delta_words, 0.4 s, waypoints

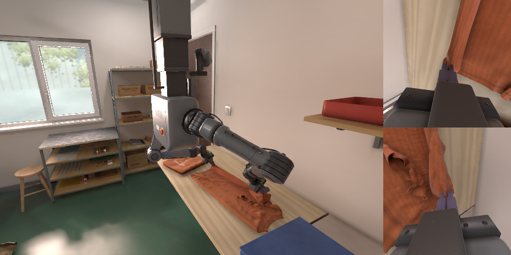R 416 687 974, 49 81 32, 69 -59 43, 5. L 166 723 1413, 50 81 32, -68 59 -44, 4. Base. Camera 1587, 0 27 96, 100 2 0

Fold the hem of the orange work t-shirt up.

R left 16 down 26 near 13 tipaway 6 tipright 10 close 5 L left 11 down 17 near 8 tipaway 7 tipright 10 close 4 B500500500
